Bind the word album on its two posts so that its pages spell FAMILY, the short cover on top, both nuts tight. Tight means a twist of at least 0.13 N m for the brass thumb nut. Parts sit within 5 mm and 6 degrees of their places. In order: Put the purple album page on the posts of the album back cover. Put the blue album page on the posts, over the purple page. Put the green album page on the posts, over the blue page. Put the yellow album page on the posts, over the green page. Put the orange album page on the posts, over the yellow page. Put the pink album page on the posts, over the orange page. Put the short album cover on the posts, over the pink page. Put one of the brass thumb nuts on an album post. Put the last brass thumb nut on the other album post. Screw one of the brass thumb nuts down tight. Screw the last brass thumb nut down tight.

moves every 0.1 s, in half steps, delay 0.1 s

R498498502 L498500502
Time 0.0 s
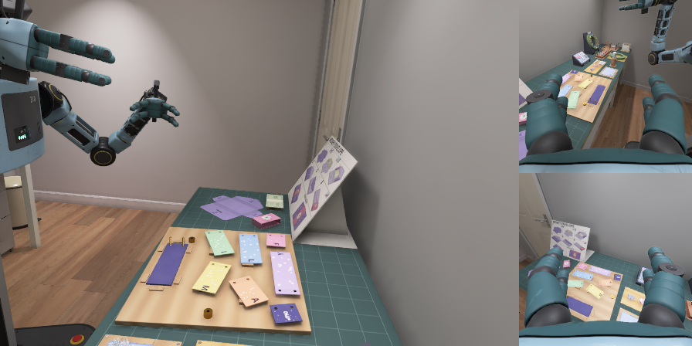C516 R437499381591521536537497407112t519434631i519566631m481566631r481434631e368561356 L417534506530516406405492469112t519566631i519434631m481434631r481566631e347580559

R498494502 L498494502
R498482502e500484500 L498484502e500484500
R496466501e500468500 L498466502e500468500
R496448501e500450500 L498450502e500452500
R496434501e501438496 L496436501e506442501
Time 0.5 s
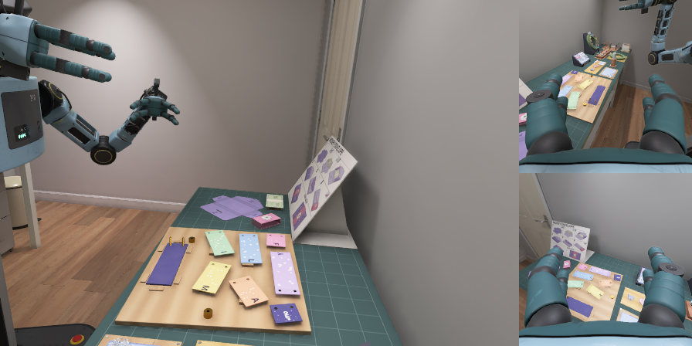C516 R438497381591522536537497407112t519434631i519566631m481566631r481434631e368559356 L417532506530516406405492469112t519566631i519434631m481434631r481566631e347578559

R498432502e501434494 L496432501e506440501
R498436502e501438496 L498438502e504442501
R498444502e500446500 L498444502e502444500
R498444502e500446500 L498444502e500446500
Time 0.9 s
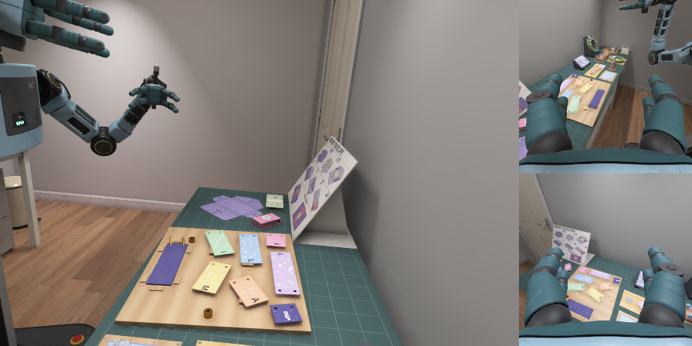C516 R437487381591522536537497407112t519434631i519566631m481566631r481434631e369548355 L417522506530516406405492469112t519566631i519434631m481434631r481566631e348568559

R498446502e500448502 L498446502e500446500
R495444503e500446500 L498444502e500446500
R495446503e500448502 L498448502e500446500
R496450501e500452502 L498450502e498448498
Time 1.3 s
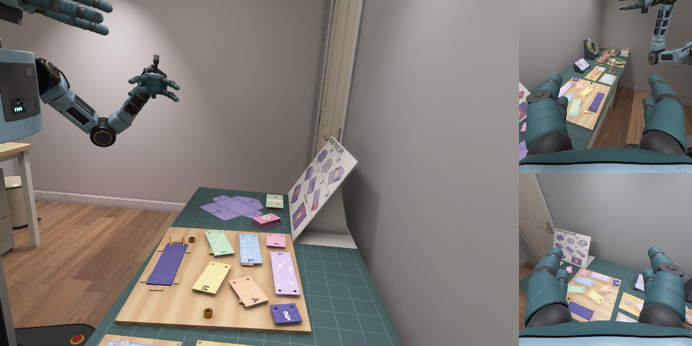C516 R437478381591522536537497407112t519434631i519566631m481566631r481434631e369540355 L417513506530516406405492469112t519566631i519434631m481434631r481566631e348560559

R498458502e498460508 L496458501e493452496
L496472501
R498486502
L498496502
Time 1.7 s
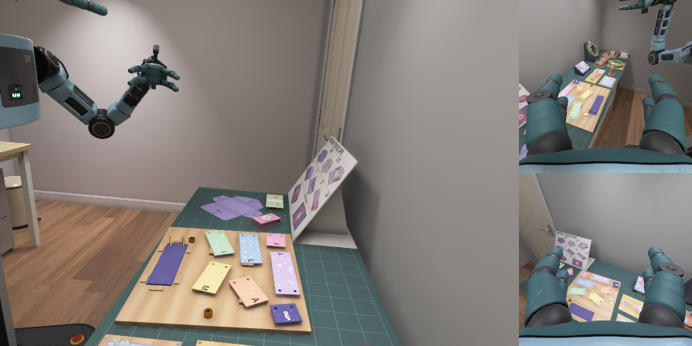C516 R437471381591522536537497407112t519434631i519566631m481566631r481434631e368533356 L417506506530516406405492469112t519566631i519434631m481434631r481566631e347552559

hold
hold
hold
hold
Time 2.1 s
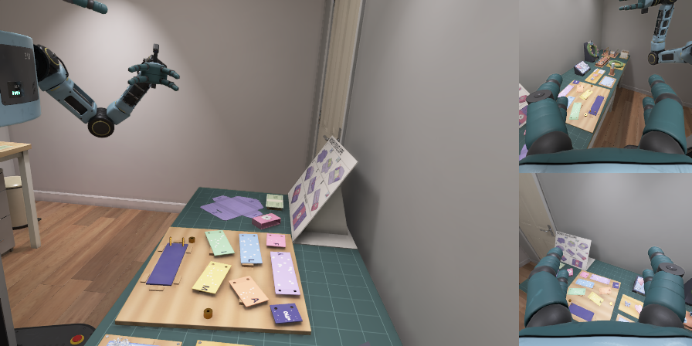C516 R438471381591522536537497407112t519434631i519566631m481566631r481434631e368532356 L417505506530516406405492469112t519566631i519434631m481434631r481566631e347551559

B501498501
B506492506
B514483514
B522472522
B529463528
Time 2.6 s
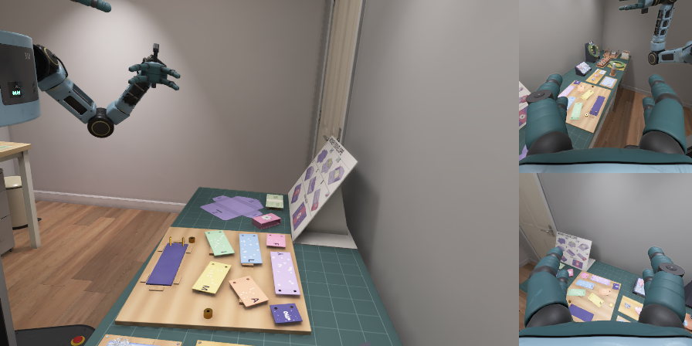C516 R440470381590521537539496408112t519434631i519566631m481566631r481434631e373532355 L418505506531516406406493467112t519566631i519434631m481434631r481566631e349551557

B535456533
B540452538
B542450540
B542450540
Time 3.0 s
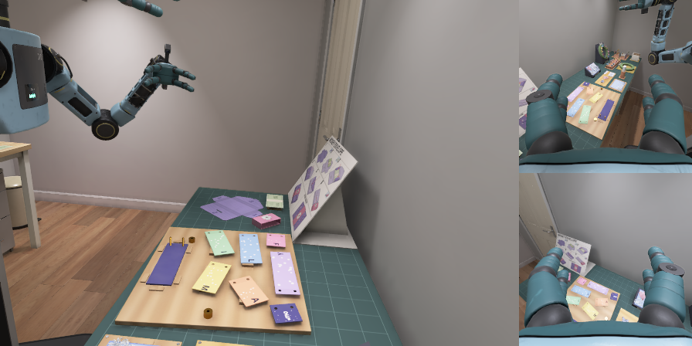C516 R467470379586522546547497412112t519434631i519566631m481566631r481434631e401532347 L432505501540516410409492459112t519566631i519434631m481434631r481566631e357551546

B540451538
B536455535
B531462530
B524471523
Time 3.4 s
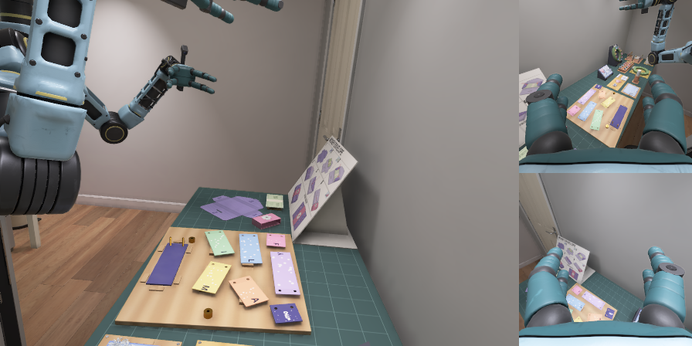C516 R497471381581522555557497418112t519434631i519566631m481566631r481434631e434532342 L449505498550516415415492449112t519566631i519434631m481434631r481566631e369551535

R489494506 B516480515
B507490507
hold
hold
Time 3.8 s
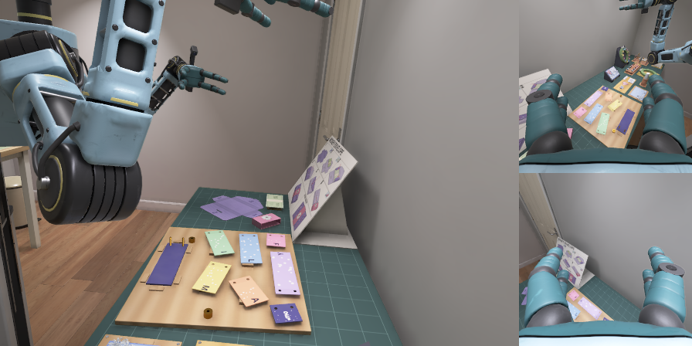C516 R510471383578522559561497421112t519434631i519566631m481566631r481434631e449532341 L457506498554516417417492445112t519566631i519434631m481434631r481566631e374551531

hold
hold
hold
hold
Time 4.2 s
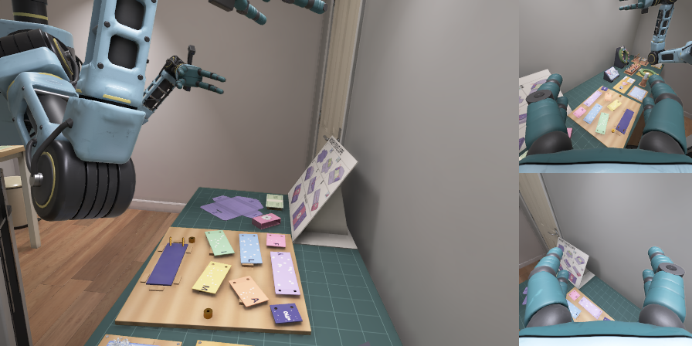C516 R508470383578521559561497421112t519434631i519566631m481566631r481434631e449532341 L455505498554516417417492445112t519566631i519434631m481434631r481566631e374551531

hold
hold
hold
hold
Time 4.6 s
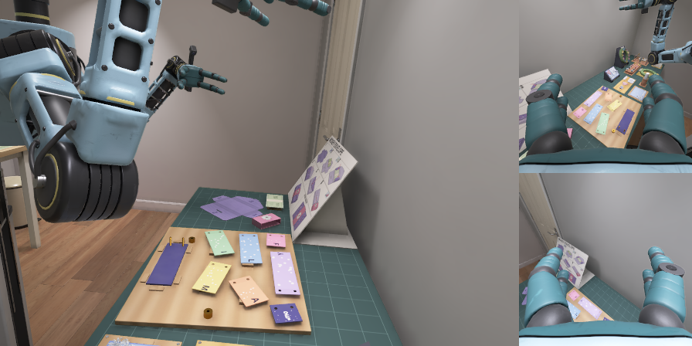C516 R509470383578522559561497421112t519434631i519566631m481566631r481434631e449532341 L456505498554516417417492445112t519566631i519434631m481434631r481566631e374551531

hold
R498498502
R494496509502496498500
R491490525507488497500
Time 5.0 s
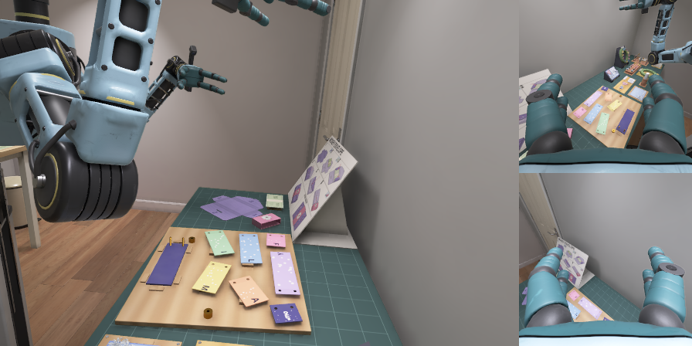C516 R509470383578522559561497421112t519434631i519566631m481566631r481434631e449532341 L456505498554516417417492445112t519566631i519434631m481434631r481566631e374551531

R485482548515478497500e503500503
R480474571523464499500e503498503
R470464592533452499500e505498503
R458452606543442501500e507498506
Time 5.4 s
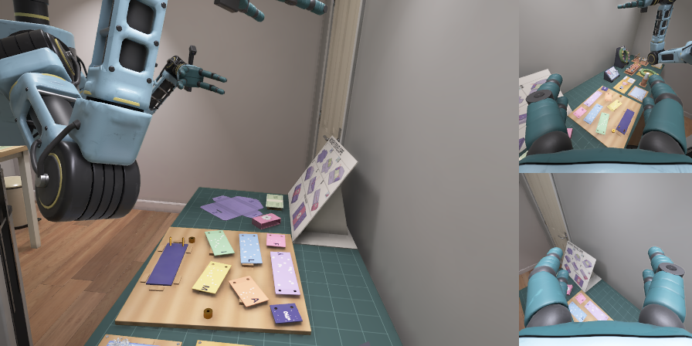C516 R507468389572517568568501427112t519434631i519566631m481566631r481434631e450532341 L456505498554516417417492445112t519566631i519434631m481434631r481566631e374551531

R445438611556434506500e510500510
R433424608568426515500e512500513
R430410593582420526500e513502515
R439396571593418541500e513502515
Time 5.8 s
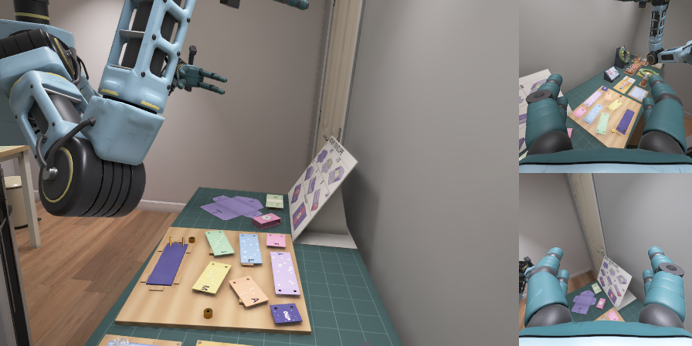C516 R499459407544497590588520457112t519434631i519566631m481566631r481434631e451531342 L456505498554516417417492445112t519566631i519434631m481434631r481566631e374551531

R462390541604418560500e515502518
R503398523607424583500e513500513
R557452539595436611500e505488497
R618546577568456638500e492468472
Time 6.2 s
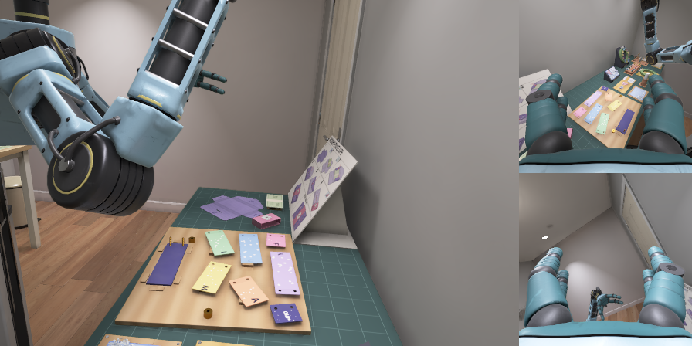C516 R491441417510455589583553518112t519434631i519566631m481566631r481434631e453531344 L456505498554516417417492445112t519566631i519434631m481434631r481566631e374551531

R665676614534482661500e477446446
R662824628486512665500
R616942599442534651500
R576946547435544629500
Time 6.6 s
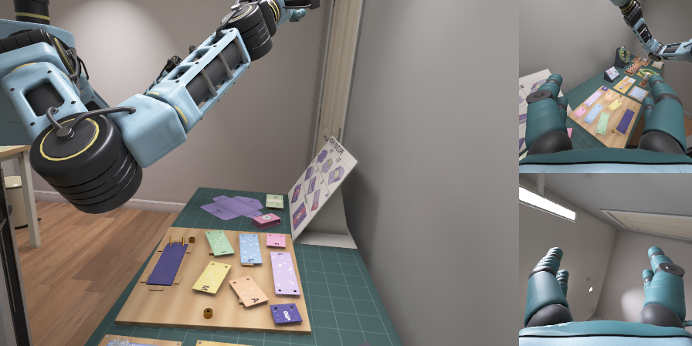C516 R513459432537450578518586547112t519434631i519566631m481566631r481434631e451524338 L456505498554516417417492445112t519566631i519434631m481434631r481566631e374551531

R553868522452548608500e507494504
R531784546463544594500e544548559
R491742598456528587500
R471724606442518588500
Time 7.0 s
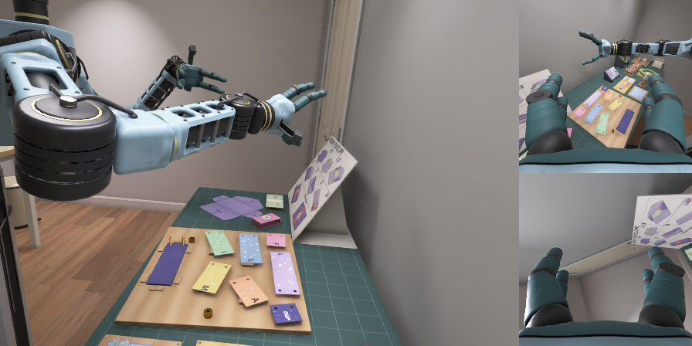C516 R527523440570507571465590525112t519434631i519566631m481566631r481434631e450521335 L455505498554516417417492445112t519566631i519434631m481434631r481566631e374551531

R474702556432524587500
R483672486424534586500
R476642440423538581500
R461610424424534577500
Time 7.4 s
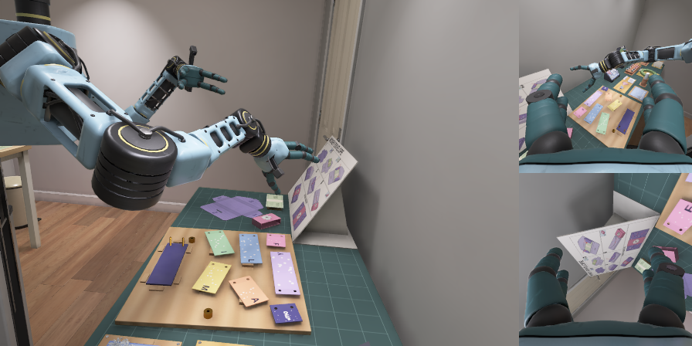C516 R525556451565554553432573508112t519434631i519566631m481566631r481434631e460529352 L456505498554516417417492445112t519566631i519434631m481434631r481566631e374551531

R445580424429526572500
R437550433434520567500
R433526440440514561500e526486559
R435506449448508552500e523484552
